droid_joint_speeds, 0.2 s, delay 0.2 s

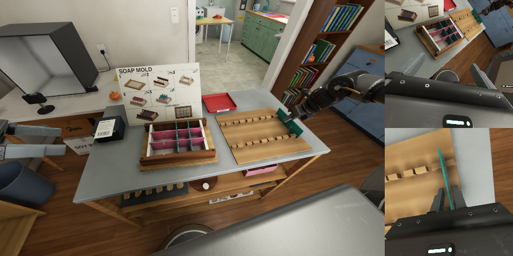R joints 114 80 -128 84 -56 3 -82, 487 -665 52, 36 -2 -93, -7 -100 0, 22. L joints 81 70 -40 138 -65 27 -54, 397 226 311, 23 -74 -63, -82 -50 29, 110. Torso joints 726. Base. Camera 126 -22 561, 65 -19 -74, -28 -96 0

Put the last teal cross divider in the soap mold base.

[0.00, 0.00, 0.00, 0.00, 0.00, 0.00, 0.00, 1.00, 0.00, 0.00, 0.00, 0.00, 0.00, 0.00, 0.00, 0.00, 0.000, 0.000, 0.000, 0.00]
